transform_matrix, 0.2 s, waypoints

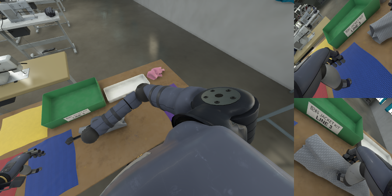R 461 60 55, 4 -1 -100, 96 -29 4, 29, tips 16 29 122, 21 71 125, 4 75 124, -12 79 121, -27 76 109. L 458 360 111, 5 -2 -100, -94 34 -5, 50, tips 15 -15 124, 21 -79 126, 4 -79 126, -13 -80 121, -28 -82 110. Base. Head -40 56. Camera 105 -45 699, 43 -36 -83, -64 -77 0
right matrix: 0.292 0.956 0.036 0.461 0.956 -0.292 -0.008 0.060 0.003 0.037 -0.999 0.055; gripper: 0.029; thumb: 0.016 0.029 0.122; index: 0.021 0.071 0.125; middle: 0.004 0.075 0.124; ring: -0.012 0.079 0.121; little: -0.027 0.076 0.109
left matrix: -0.344 -0.938 0.047 0.458 -0.939 0.344 -0.017 0.360 0.000 -0.050 -0.999 0.111; gripper: 0.050; thumb: 0.015 -0.015 0.124; index: 0.021 -0.079 0.126; middle: 0.004 -0.079 0.126; ring: -0.013 -0.080 0.121; little: -0.028 -0.082 0.110
base: 0.000 0.000 0.000
head: -0.695 0.976

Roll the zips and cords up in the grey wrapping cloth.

right matrix: 0.284 0.957 0.054 0.464 0.959 -0.283 -0.012 0.054 0.003 0.056 -0.998 0.077; gripper: 0.024; thumb: 0.015 0.030 0.122; index: 0.021 0.068 0.124; middle: 0.004 0.071 0.124; little: -0.027 0.070 0.109
left matrix: -0.344 -0.938 0.046 0.458 -0.939 0.343 -0.016 0.360 -0.001 -0.049 -0.999 0.112; thumb: 0.015 -0.014 0.124; little: -0.028 -0.081 0.110
